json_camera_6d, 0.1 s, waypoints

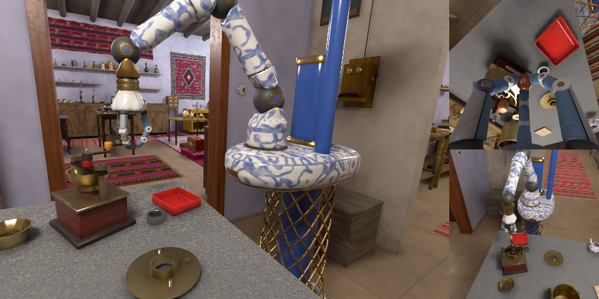R -271 -19 694, -2 98 21, 85 13 -51, 19, tips 0 -17 147, 16 9 146, -15 9 147. Base. Camera 1140, 4 -98 -22
{"arm": {"position": [-0.271, -0.019, 0.694], "rotation": [0.524, -0.164, 0.835, 0.851, 0.125, -0.510], "gripper": 0.019, "thumb": [0.000, -0.017, 0.147], "index": [0.016, 0.009, 0.146], "middle": [-0.015, 0.009, 0.147]}, "base": [0.000, 0.000, 0.000]}

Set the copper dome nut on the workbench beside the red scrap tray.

{"arm": {"position": [-0.266, 0.094, 0.732], "rotation": [0.946, -0.053, 0.320, 0.324, 0.204, -0.924], "gripper": 0.004, "thumb": [0.000, -0.001, 0.138], "index": [-0.002, -0.003, 0.135], "middle": [0.004, -0.004, 0.135]}, "base": [0.000, 0.000, 0.000]}
